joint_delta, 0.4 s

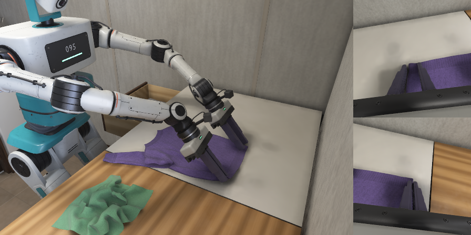R joints 88 4 -117 54 -119 47 75, 734 -61 821, 67 -3 -75, -4 -100 1, 4. L joints 78 19 -94 55 -125 44 46, 758 141 821, 66 -7 -74, -12 -99 -1, 32. Torso joints 321. Base. Camera 841 -700 1417, -33 79 -51, 92 38 -1

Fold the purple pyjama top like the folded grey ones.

R496498500496502499498496 L529530511552521540492503 B500500500
